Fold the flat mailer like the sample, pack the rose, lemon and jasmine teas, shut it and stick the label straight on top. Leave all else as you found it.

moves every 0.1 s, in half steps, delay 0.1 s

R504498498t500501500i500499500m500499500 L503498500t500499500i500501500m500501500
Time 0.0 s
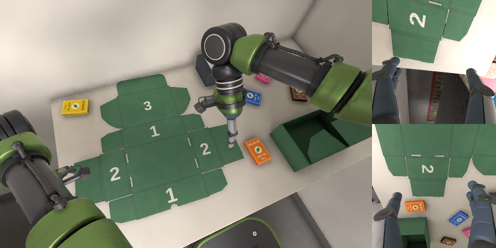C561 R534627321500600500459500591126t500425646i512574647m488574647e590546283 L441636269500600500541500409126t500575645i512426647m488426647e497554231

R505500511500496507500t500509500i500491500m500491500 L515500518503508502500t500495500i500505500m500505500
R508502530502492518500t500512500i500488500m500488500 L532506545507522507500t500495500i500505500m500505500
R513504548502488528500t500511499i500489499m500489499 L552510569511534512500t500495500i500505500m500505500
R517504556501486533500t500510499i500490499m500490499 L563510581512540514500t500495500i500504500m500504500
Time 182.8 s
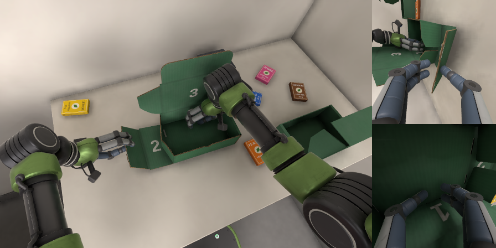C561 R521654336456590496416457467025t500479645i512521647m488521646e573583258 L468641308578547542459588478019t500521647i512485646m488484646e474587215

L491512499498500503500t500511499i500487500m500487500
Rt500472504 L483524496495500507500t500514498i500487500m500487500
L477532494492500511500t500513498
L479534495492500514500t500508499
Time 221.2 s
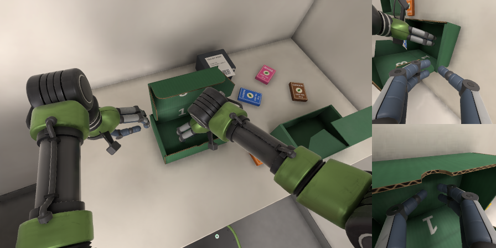C561 R512652322458591505416464459030t500467649i512515647m488515647e572561252 L480625313558575533432566469014t500516646i512485647m488485647e478563215

R524438497495500504500 L575508480502506536500
R548418505490500510500t500514499 L589512506502506536500
R570410508486500512500t500525496 L596514526501506533500
R581412513484500513500t500524496 L598516535501504530500
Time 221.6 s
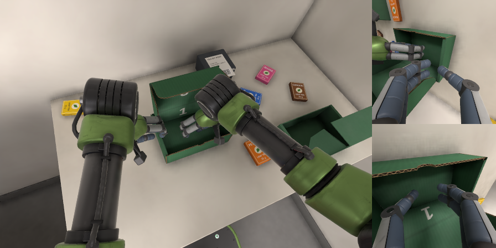C561 R518640323455589501418458461028t500469649i512515647m488515647e578563247 L493627312542585532419551472014t500516646i512485647m488485646e481564213

R590426522484500513500t500515496 L596524538500504527500
R599442530484500513500 L591534537500504524500
R604454537484500513500t500503499 L579550537500504517500
R606460541485502511500 L569562534500502510500
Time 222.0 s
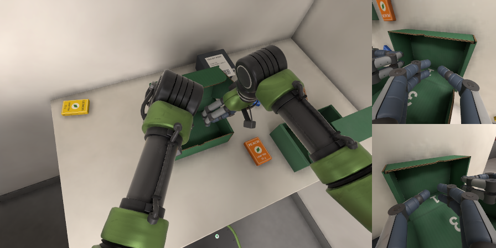C561 R535629327448585492421449466014t500484645i512515647m488515647e582563246 L509632318529590531411538474014t500516646i512485647m488485646e486562223

R604466547485502511500 L556576532
R600472556485500511500 L546584528
R594484569485500511500 L531592522
R583494580485500511500 L517592517
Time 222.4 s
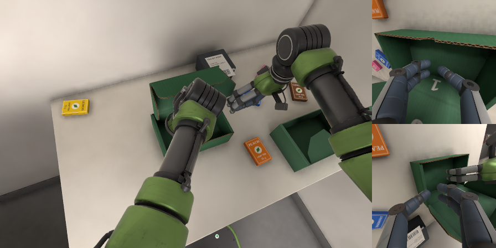C561 R550624335442581486425441471013t500484645i512515647m488515647e584562251 L517644323528591531411536474014t500516646i512485647m488485646e490559232

R555500592488502511500 L506572509
R516500595490500507500 L500548500
R467498575 L495530494
R432498548 L494528491
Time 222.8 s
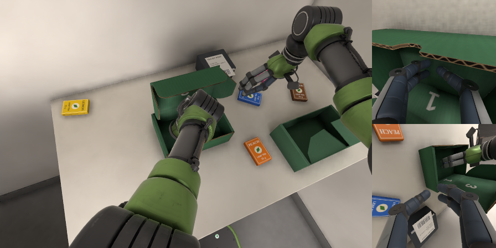C561 R557624352437575479429434476013t500484645i512515647m488515647e585555274 L518655326528591532411536474009t500510643i512485647m488485646e494555242

R438498522 L494526491t500506503
R464498509 Lt500510505
Lt500514506
Lt500517507
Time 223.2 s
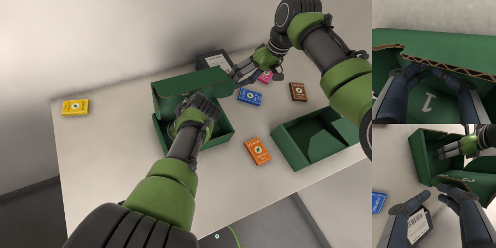C561 R549623355438575479428434476013t500484645i512515647m488515647e582553278 L517657325528591532411537474004t500505641i512485647m488485646e494554243

Lt500519508
Lt500521508
Lt500523509
Lt500524509
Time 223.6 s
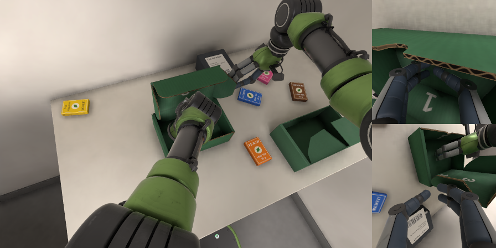C561 R549623355438575479428434476013t500484645i512515647m488515647e582553278 L517656326528591532411537474005t500507641i512485647m488485646e494554243

R500502503 Lt500526509
R499502504 Lt500528508
Lt500529508
Lt500530508
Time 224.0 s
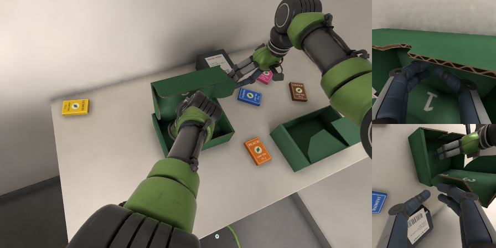C561 R549624355438575479428434476013t500484645i512515647m488515647e582552279 L518656326528591532411537474007t500509643i512485647m488485646e494554243

Lt500531508
Lt500532508
hold
R494500484499506504500t500499500i500501500m500501500 Lt500533507
R482502453495512514500 Lt500533507
R470504432494518523500m500501500 Lt500534507
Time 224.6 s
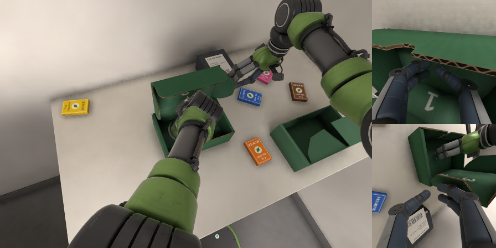C561 R549623354436575480429433478014t500484645i512515647m488515647e582554276 L518655326528591532411537474008t500510643i512485647m488485646e494554242

R455504432493518527500i500501500 Lt500534507
R449504447492518529500 Lt500534507
R445504466494514530500 Lt500534507
R446504479494514525500i500501500 Lt500535506
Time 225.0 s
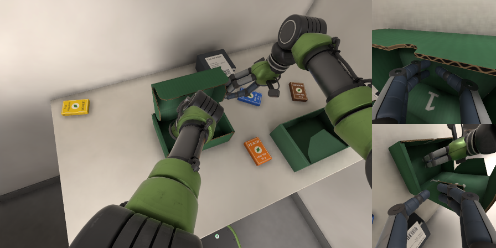C561 R542624344425565485437424486015t500483645i512515647m488515646e583558266 L518655326528590532411537474009t500511643i512485647m488485646e494554243

R446504489497512515500m500502501
R447502499498512506500
R447500509499512502500m500503501 Lt500535506
R450500519500512500500m500503501 Lt500535506
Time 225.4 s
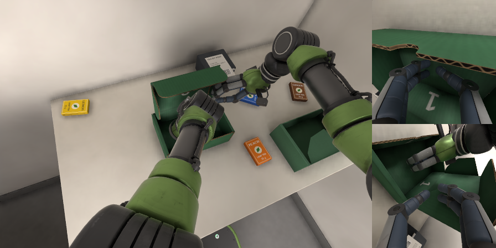C561 R532624341418556490445417493015t500483645i512516647m488514646e582559263 L518655326528590532411537474010t500512644i512485647m488485646e494554243

R456500528500512500500m500504501 L493528490
R465502529 Lt500535506
R475502529500506500500
R493502510500500500500 Lt500536506
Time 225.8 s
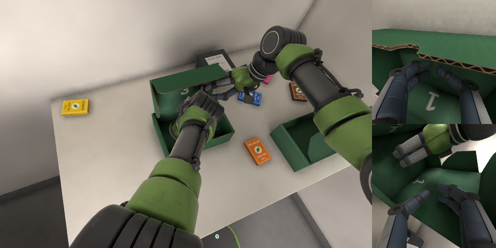C561 R526624345417556495444417496015t500483645i512516647m488515646e580558267 L518655326528590532411537474011t500512644i512485647m488485646e494554243

R517500483500496500500m500503501
R540500467500490500500
R556502469500488500500
R564500486501486496500
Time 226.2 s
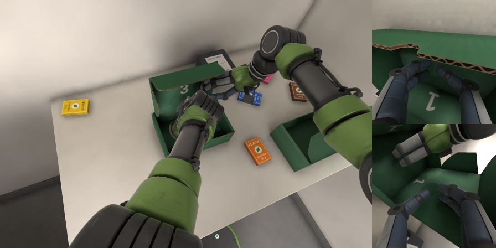C561 R529624342417556493445417495016t500483645i512516647m488518647e582559263 L518655326528590532411537474011t500513644i512485647m488485646e494554243

R567500503500484486500
R568500521503480478500m500499500 L499516494
R573498539504480473500 L510498502
R562498541503484478500 L514478505
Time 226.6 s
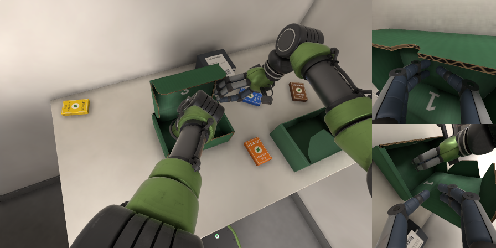C561 R541624343423562486439422488016t500483645i512516647m488518647e583558266 L519655326528591532411537474013t500515645i512485647m488485646e495554243

R539498528m500499500 L509466504
L502468497t500521502
Lt500508500
Lt500484499
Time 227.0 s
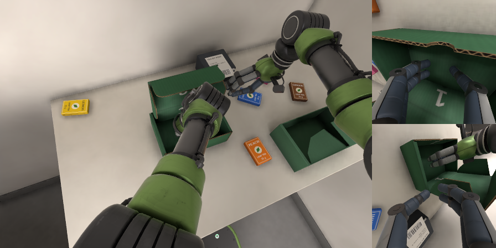C561 R548624348429568482434427484016t500483645i512516647m488517647e584557270 L521650327528591531411536474043t500545650i512485647m488485646e494556240

Lt500474497
Lt500476496
Lt500485497
Lt500493498
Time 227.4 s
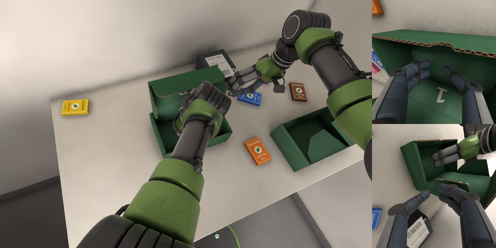C561 R548624347429568482434427484016t500483645i512516647m488517647e584557270 L521649327528591531411537474018t500520647i512485647m488485646e494556240

L498498499
R498498496
R496498495
hold
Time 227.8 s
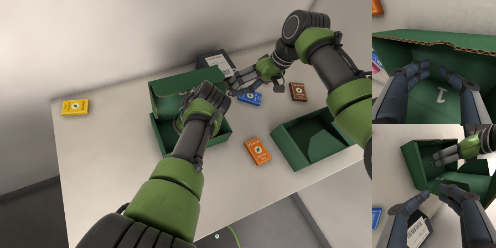C561 R548624348429568482434427484016t500483645i512516647m488517647e584557270 L521649327528591531411537474014t500516646i512485647m488485646e494556239

hold
hold
R537496504504496498500t500496500i500504500m500503500 L484468484
R572492509508492496500t500487500i500512500m500512500 L467436467
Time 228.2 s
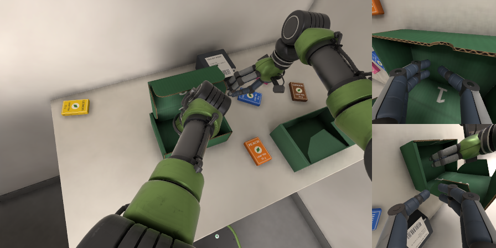C561 R548624347429568482434427484016t500483645i512516647m488517647e584557270 L521649327528591531411537474014t500516646i512485647m488485646e494556238

R583494517514484490500t500480500i500520500m500520500 L453412452
R568500518519476487500t500475500i500525500m500525500 L445408446501500498500
R545506522526472484500t500481500i500520500m500520499 L432418447502502494500
R532512525527470482500 L418434447502506487500
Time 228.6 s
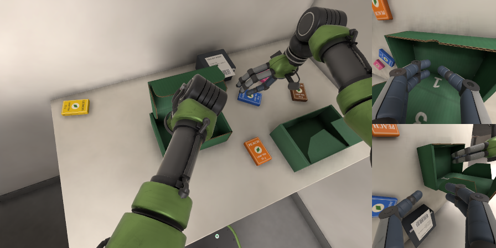C561 R560623350433572481433431474053t500464646i512534647m488535647e586557270 L514637321528591531411537474014t500516646i512485647m488485646e489561227

R524514525527470482500 L404452449502508480500
R520514524527470482500t500498500m500502500 L396468449503510475500
R518514523527470482500 L391478450504512473500
R518514523527470482500 L391482450502514472500
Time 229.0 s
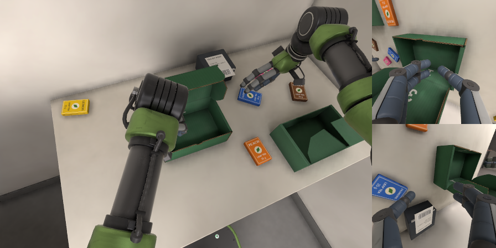C561 R565626355446582483434445449076t500453646i512546647m488546647e586557270 L497627311541586531415548479014t500516646i512485647m488485646e481564210

R518514523527468482500 L391482450502514472500
R518514523527468482500 L397484455504512473500
R518514523529470484500 L428488466504508481500
R518514523528470485500 L462494481
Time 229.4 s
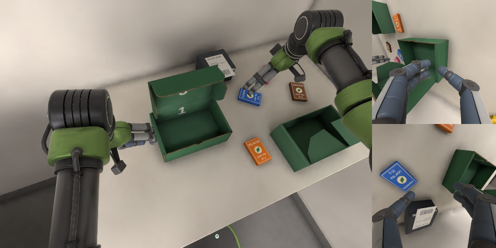C561 R568629359456589486439459432077t500453646i512546647m488547647e586557269 L481624304555579528421560485014t500516646i512485647m488485646e481564206

R519516521528470485500
R519516521527470482500
R519516521527470482500
R518514523527470482500
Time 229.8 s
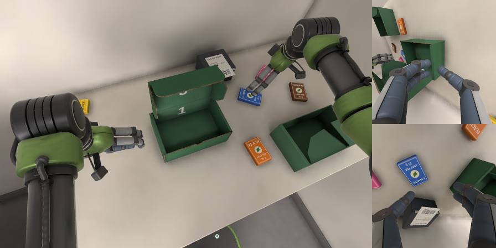C561 R572632364468595495452479415077t500453646i512546647m488547647e586558267 L476623302559576528424564487014t500516646i512485647m488485646e481564205

R519514521527470482500
R518514520526472484500
R512510514520480489500
hold
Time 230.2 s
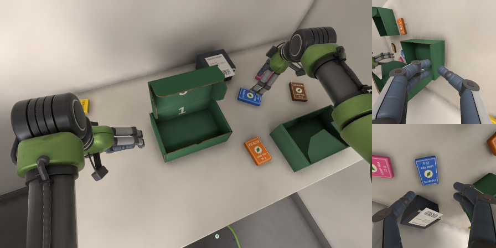C561 R576635368478597505467497406077t500453646i512546647m488547647e586559265 L476623302559576528424564487014t500516646i512485647m488485646e481564205

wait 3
R500498497
hold
R501498496 L498498496
L499496494
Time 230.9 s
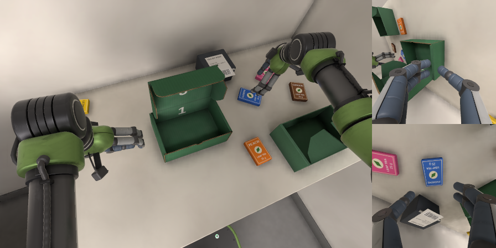C561 R576635369479597507469500405077t500453646i512546647m488547647e586559264 L476623302559576528424564487014t500516646i512485647m488485646e481564205

hold
hold
hold
R501532498 L500500497
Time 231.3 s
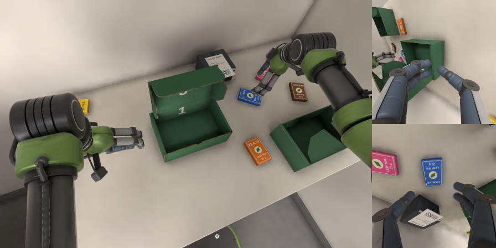C561 R576635368479597507469500405077t500453646i512546647m488547647e586559264 L476623301559576528424564487014t500516646i512485647m488485646e481564205

R504564498
R504590498
R503594500500502500500
R501580498
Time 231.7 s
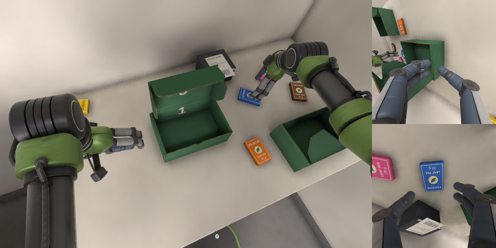C561 R577646368479597507469500405077t500453646i512546647m488547647e586557270 L476623301559576528424564487014t500516646i512485647m488485646e481564205

R500560497
R501532496
R501514496 L500498497
R501502496
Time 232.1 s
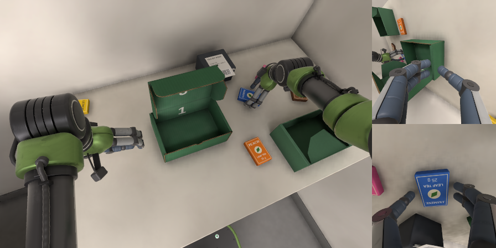C561 R577656369479597507468500405077t500453646i512546647m488547647e586554275 L476623301559576528424564487014t500516646i512485647m488485646e481564205

hold
hold
Ri500501500
Rt500505500i500495500m500495500
hold
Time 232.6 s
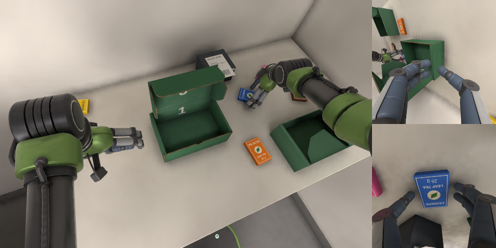C561 R577656368479597507468500405076t500453646i512546646m488547647e586554275 L476623301559576528424564487014t500516646i512485647m488485646e481564205

Rm500495500
Rt500505500i500495500m500495500
Rt500505500i500495500m500495500
Rt500505500i500499500m500495500
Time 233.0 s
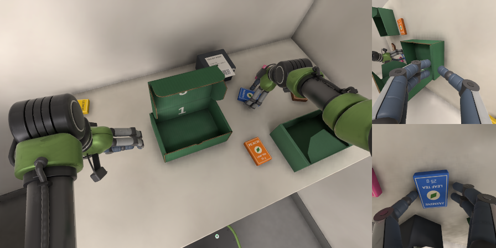C561 R577656368479597507468499405066t500459646i512544646m488540647e586554275 L476623301559576528424564487014t500516646i512485647m488485646e481564205

Rt500505500m500495500
Rt500505500m500495500
Rt500505500m500495500
Rt500502499i500497500m500498499
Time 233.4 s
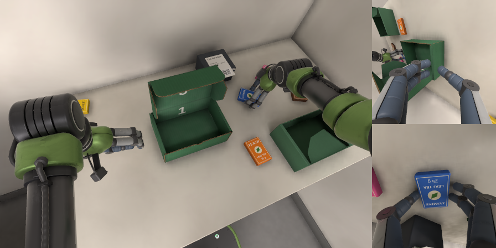C561 R577656368479597507468499405059t500464646i512544646m488536647e586554275 L476623301559576528424564487014t500516646i512485647m488485646e481564205

Rt500505499i500494500m500495499
Rt500509498i500491500m500492499
Rt500509498i500491500
Rt500510498i500492500m500489498
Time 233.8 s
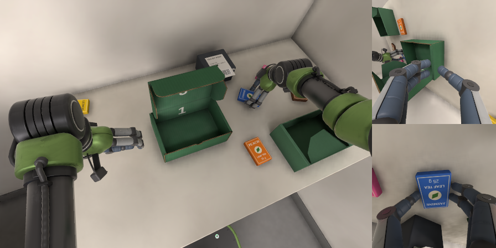C561 R577656368479597507468499405054t500467645i512540646m488537647e586554275 L476623301559576528424564487014t500516646i512485647m488485646e481564205

Rm500487498
Rm500486498
Rt500509499
Ri500496500
R500492500
R500456500
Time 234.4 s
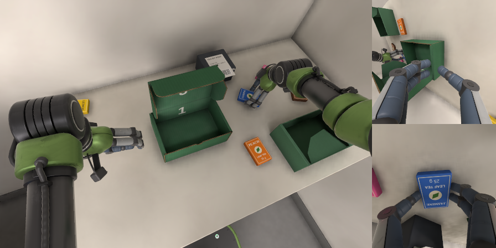C561 R577656368479597507468499405053t500467645i512538646m488536647e586554275 L476623301559576528424564487014t500516646i512485647m488485646e481564205

R500412497
R494380488500502500500
R485376477500508500500
R463404449500522500500
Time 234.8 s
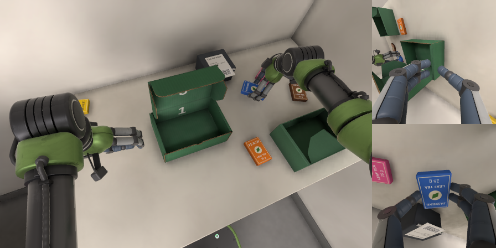C561 R576640367479597507467500406053t500467645i512538646m488536647e586559264 L476623301559576528424564487014t500516646i512485647m488485646e481564205

R441440424500534500500
R426472404500542500500
R421486397500546500500
R422492396500548500500
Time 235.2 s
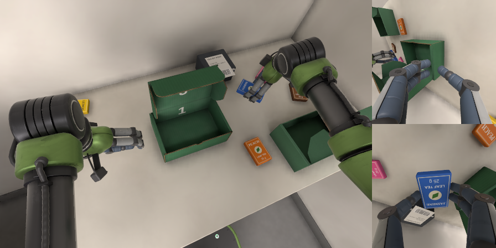C561 R565632353481598512447500415053t500467645i512538646m488536647e584563248 L476623301559576528424564487014t500516646i512485647m488485646e481564205

R422494396500548500500
R422494396499548502500
R421494397499548502500
R421494397499546502500
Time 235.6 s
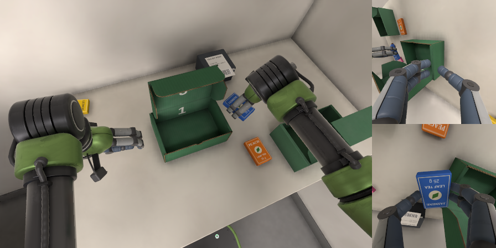C561 R551631336485597517425500434053t500467645i512538646m488536647e585564238 L476623301559576528424564487014t500516646i512485647m488485646e481564205

R419496396500546500500
R419496396499546502500
R423496401499544502500
R446496430499532502500
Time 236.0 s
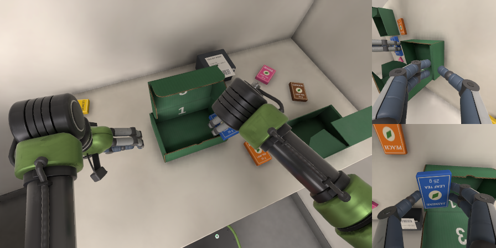C561 R538630319490597521410501456053t500467645i512538646m488536647e585564236 L476623301559576528424564487014t500516646i512485647m488485646e481564205

R472498463
R492500487497506500500
hold
hold
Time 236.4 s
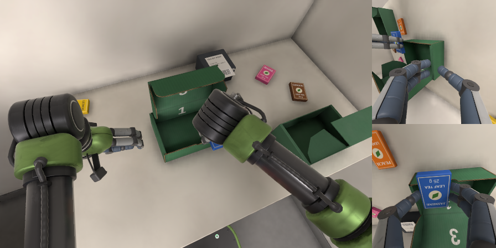C561 R534630314492597521407500463053t500467645i512538646m488536647e584564237 L476623301559576528424564487014t500516646i512485647m488485646e481564205

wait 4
R500500500
hold
hold
hold
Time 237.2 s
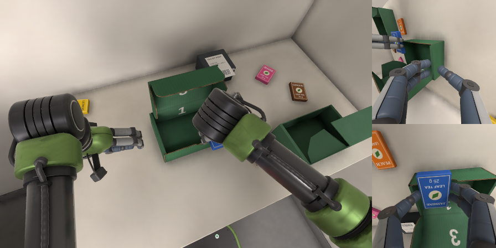C561 R534630314492597521407500463053t500467645i512538646m488536647e584564237 L476623301559576528424564487014t500516646i512485647m488485646e481564205

R470502518
R440508536
R417514552
R416526553
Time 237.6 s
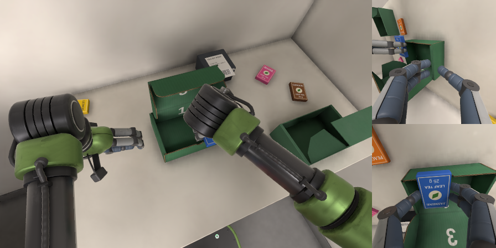C561 R526632319492597521407500463053t500467645i512538646m488536647e577563243 L476623301559576528424564487014t500516646i512485647m488485646e481564205

R433548543
R456572528
R479592512
R492598504
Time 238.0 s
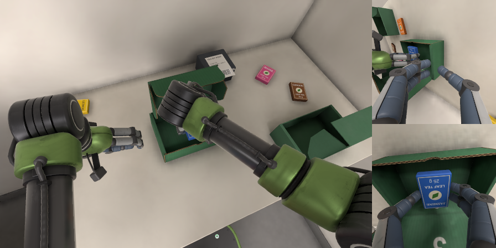C561 R517643326492598521407500463053t500467645i512538646m488536647e565559253 L476623301559576528424564487014t500516646i512485647m488485646e481564205

R500582500
R501560498
R501532498
hold
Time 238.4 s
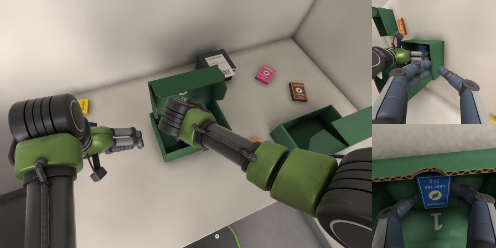C561 R516655326492597521407500463053t500467645i512538646m488536647e560557258 L476623301559576528424564487014t500516646i512485647m488485646e481564205

R501502498
hold
hold
hold
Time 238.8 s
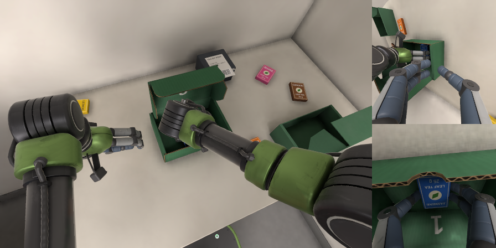C561 R516655326492597521407500463053t500467645i512538646m488536647e560557258 L476623301559576528424564487014t500516646i512485647m488485646e481564205

hold
hold
R503498500
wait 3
Rt500507499i500498500m500490499
Rt500502500i500499500m500497500
Rt500499500i500501500m500501500
Rt500498500i500502500m500502500
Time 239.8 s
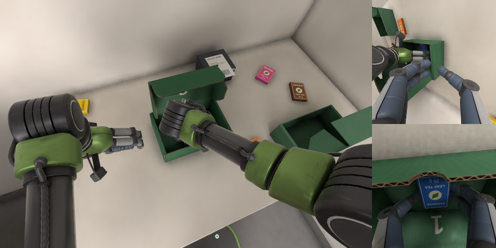C561 R516655326492597521407500463054t500466645i512538646m488537647e560557258 L476623301559576528424564487014t500516646i512485647m488485646e481564205

Rt500497500i500504500m500503500
Rt500496500i500505500m500504500
Rt500491500i500507500m500506500
Ri500504500m500504500
